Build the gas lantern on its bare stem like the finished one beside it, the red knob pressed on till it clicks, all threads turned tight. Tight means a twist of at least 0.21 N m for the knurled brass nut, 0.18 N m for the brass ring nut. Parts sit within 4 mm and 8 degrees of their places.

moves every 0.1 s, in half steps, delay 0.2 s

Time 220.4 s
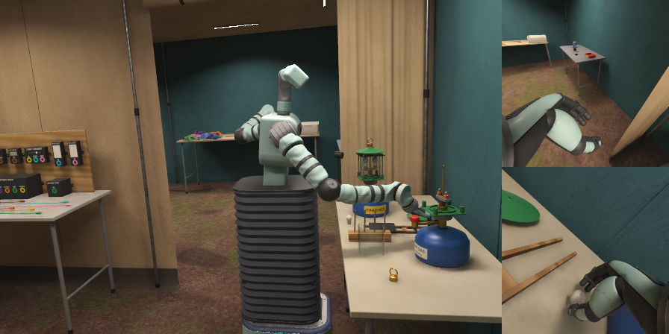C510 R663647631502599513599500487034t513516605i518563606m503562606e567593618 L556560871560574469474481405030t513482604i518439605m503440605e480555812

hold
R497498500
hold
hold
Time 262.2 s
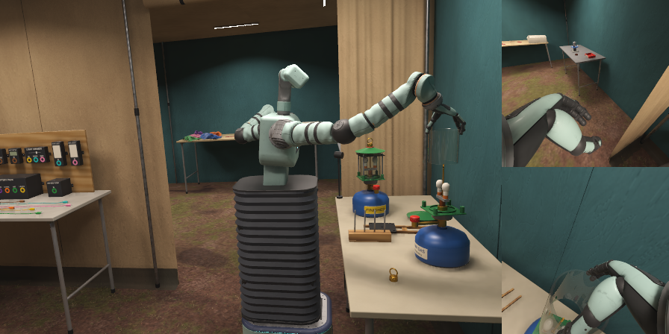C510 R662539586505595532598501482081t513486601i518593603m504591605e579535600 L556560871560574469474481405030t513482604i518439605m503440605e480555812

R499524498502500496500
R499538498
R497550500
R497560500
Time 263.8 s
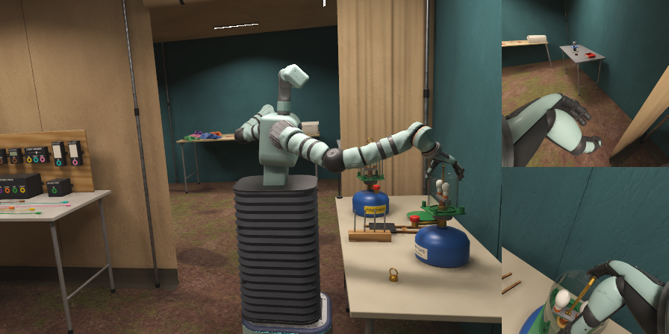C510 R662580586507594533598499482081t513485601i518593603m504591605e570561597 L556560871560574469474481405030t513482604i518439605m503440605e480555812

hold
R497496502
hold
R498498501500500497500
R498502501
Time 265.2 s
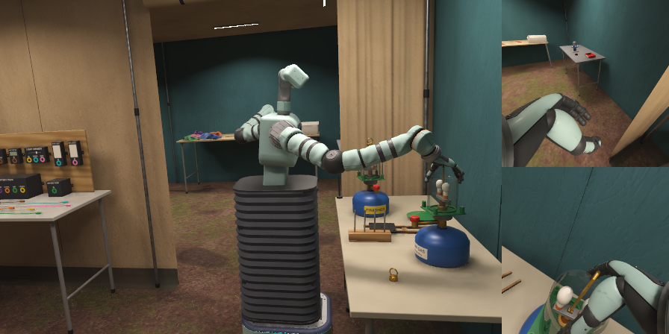C510 R662583586507594533598499482081t513485601i518593603m504590605e569562597 L556560871560574469474481405030t513482604i518439605m503440605e480555812

Rt500506502i499492503m501495501
R498496501t499500500i500501500m500500499
Rt499499500m500501499
R498494501t499499499i500502499m500502499
R498482504t500499499i500502499m500502499
R496464505t500498498i500503498m500503498
R485450520504500499500t499495497i500507495m500507496e493494493
R470444545512500496500t499497498i500506495m500506496
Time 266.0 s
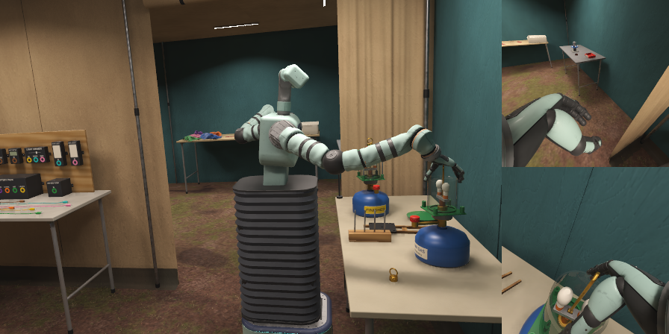C510 R662580586507594533598499482081t513482600i518594602m503593604e569561596 L556560871560574469474481405030t513482604i518439605m503440605e480555812

R454456566519498496500t500499499i500505496
R438480582525496497500i500501498
R426512583529496497500
R420544568532498497500
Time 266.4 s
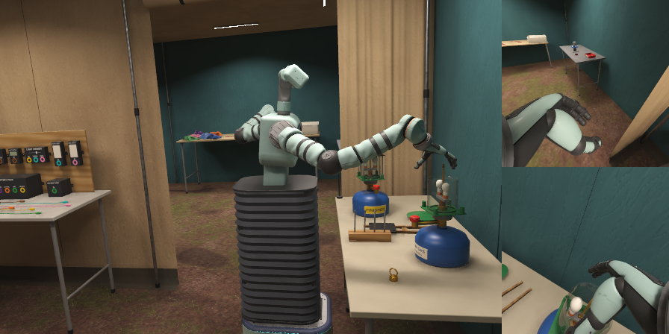C510 R655571598509590542598498482081t512479597i518599598m503599600e560564592 L556560871560574469474481405030t513482604i518439605m503440605e480555812

R421568550534496496500e410576507
R426586541534496496500e415586525
R439594542534496496500e425588540
R454596554532496497500e441584551
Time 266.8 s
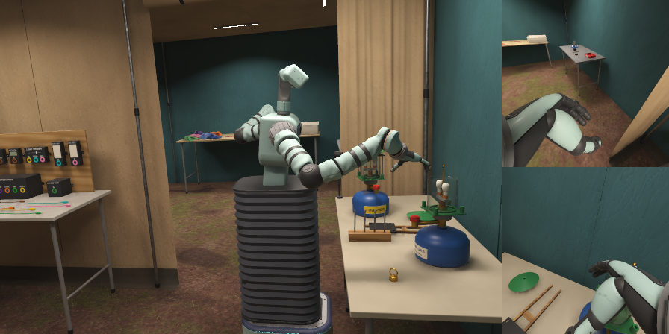C510 R638582612511578562599499484081t513479598i518599598m503599600e540580593 L556560871560574469474481405030t513482604i518439605m503440605e480555812

R471592567530496498500e458578559
R484588575528498498500e472572565
R491580567523498498500
R494566551516498499500
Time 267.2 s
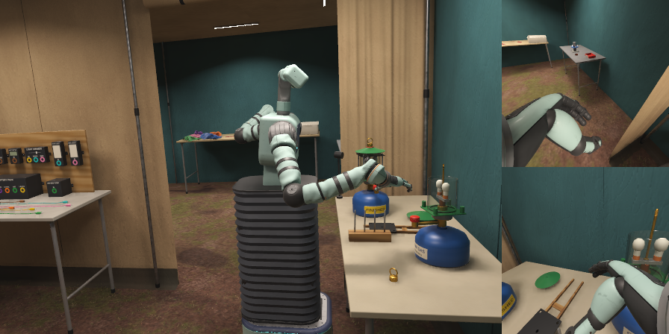C510 R629603626512561579599500486081t513479598i518599598m503599600e530598606 L556560871560574469474481405030t513482604i518439605m503440605e480555812

R496550532509500499500
R498532514504500499500
R499518506
R501508502
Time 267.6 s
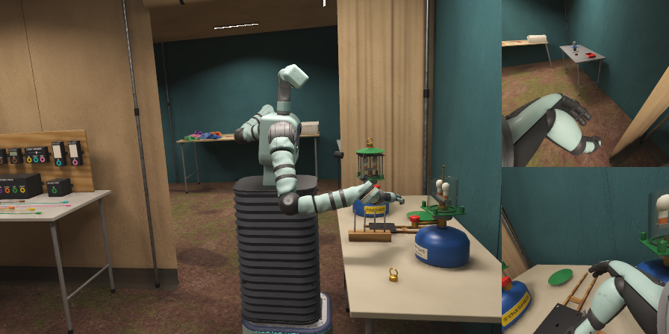C510 R627616636512552585599500486081t513479598i518599598m503599600e528604615 L556560871560574469474481405030t513482604i518439605m503440605e480555812

hold
hold
R499498498
hold
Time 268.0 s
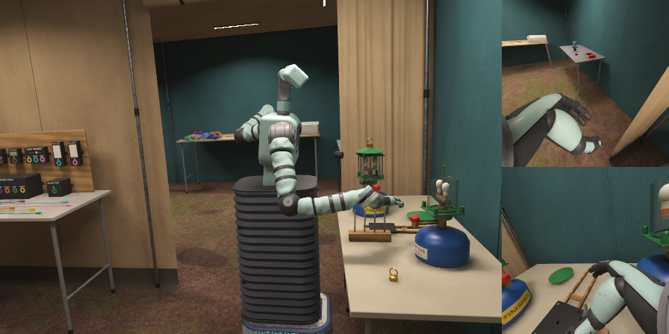C510 R627618636512551585599500486081t513479598i518599598m503599600e528605615 L556560871560574469474481405030t513482604i518439605m503440605e480555812

hold
hold
hold
R502498499
R503500498
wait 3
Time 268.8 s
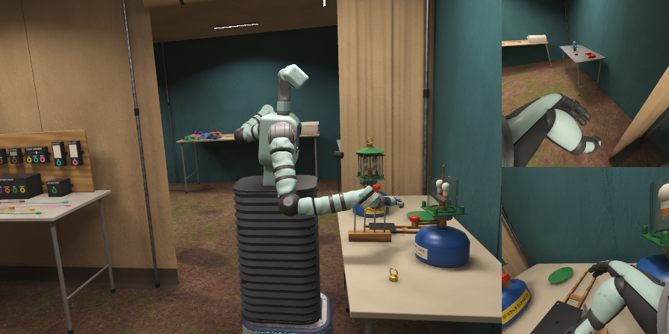C510 R628618636512551585599500486081t513479598i518599598m503599600e528605615 L556560871560574469474481405030t513482604i518439605m503440605e480555812

Rt500505503i500495503m500494503
Rt500511506i500489506m500489506
Ri500489506m500488505
Rt500508504i500489505m500489503
Rt500508502i500489502m500489501
Rt500511501i500490501m500487500
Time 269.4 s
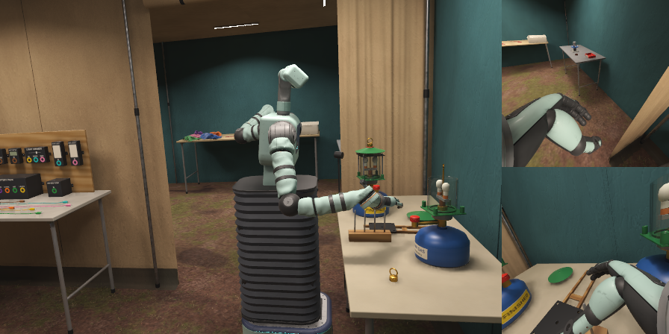C510 R628618636512551585599500486081t513489603i518589604m503589605e528605615 L556560871560574469474481405030t513482604i518439605m503440605e480555812

Ri500489500m500488500
Rt500510500i500490500m500488500
Rt500512500i500490500m500488500
Rt500513500i500490500m500488500
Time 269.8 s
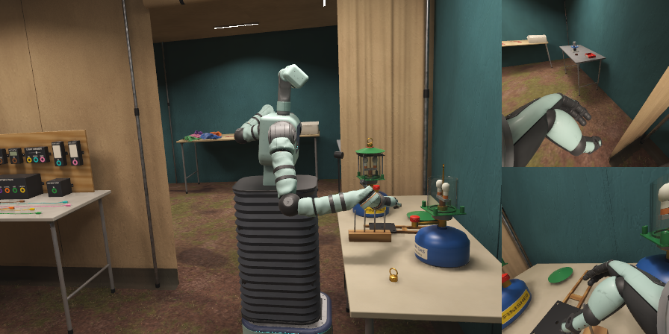C510 R628618636512551585599500486062t513500604i518576606m503574605e528605615 L556560871560574469474481405030t513482604i518439605m503440605e480555812

Rt500512500i500490500m500488500
Rt500511500i500488500m500489500
Rt500510500i500493500m500495500
Rt500510500i500493500m500496500
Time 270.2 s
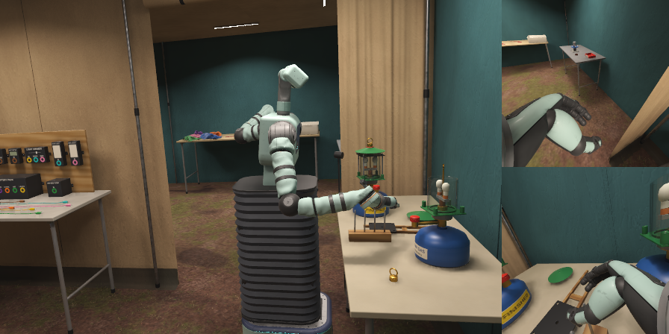C510 R628618636512551585599500486035t512514604i518563606m503559605e528605615 L556560871560574469474481405030t513482604i518439605m503440605e480555812

Rt500502499i500496499
Rt500501500
Ri500498500
Rt500503500i500497500
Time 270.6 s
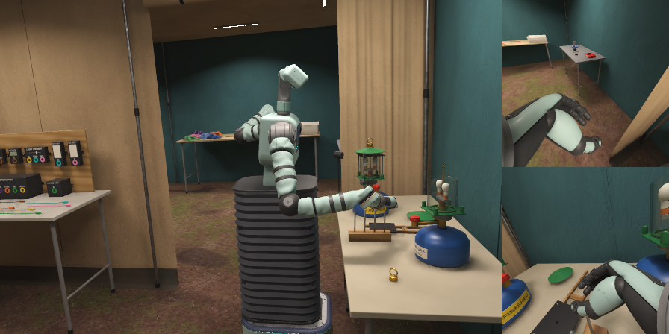C510 R628618636512551585599500486020t512522604i518555605m503554605e528605615 L556560871560574469474481405030t513482604i518439605m503440605e480555812

Rt500502500i500499500
Rt500503500i500499500
R500502500t500501500i500501500
R497510500t500501500
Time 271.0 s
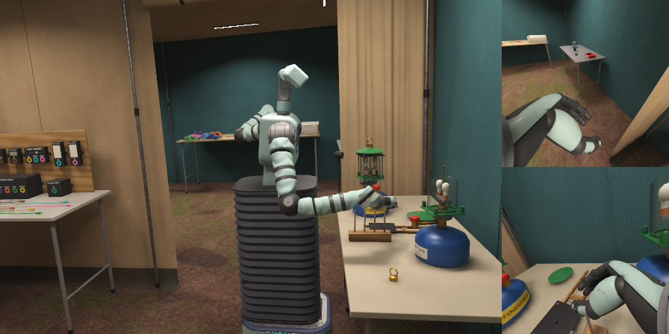C510 R628618636512551585599500486017t513524604i518552605m503554605e528605615 L556560871560574469474481405030t513482604i518439605m503440605e480555812

R496520498i500501500
R496526498
R496524498
R496516498
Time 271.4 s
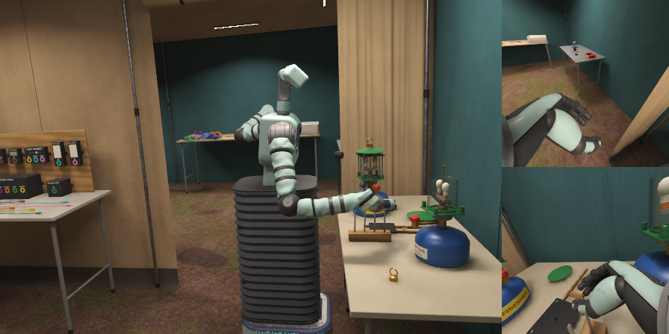C510 R627622636512551585599500486016t513525604i518553605m503554605e528606617 L556560871560574469474481405030t513482604i518439605m503440605e480555812

R499508498
hold
hold
R500498500
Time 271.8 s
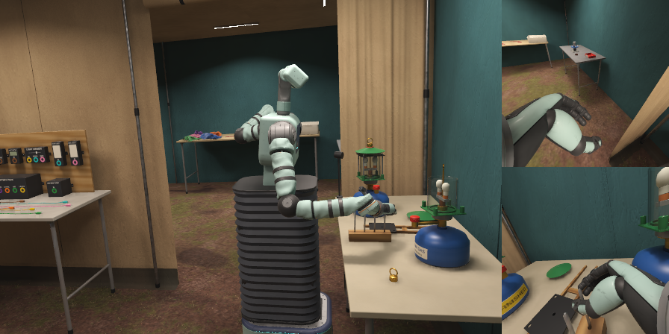C510 R626625636512551585599500486016t513525604i518554605m503554605e528606618 L556560871560574469474481405030t513482604i518439605m503440605e480555812

hold
hold
R503498500
R506500501498498501500
R504500502
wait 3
